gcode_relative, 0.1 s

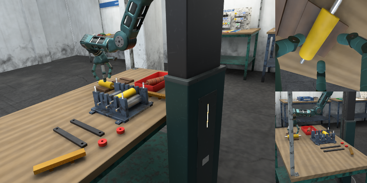R 507 63 76, 0 0 -100, -13 99 0, 65, tips 0 -41 153, 35 20 153, -35 20 153. Base. Camera -544 595 411, 75 -56 -36, -62 -78 -9

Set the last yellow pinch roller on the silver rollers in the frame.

G91 G1 X-0.1 Y-0.1 Z-0.3 A0.0 B0.0 C0.0 S64.5
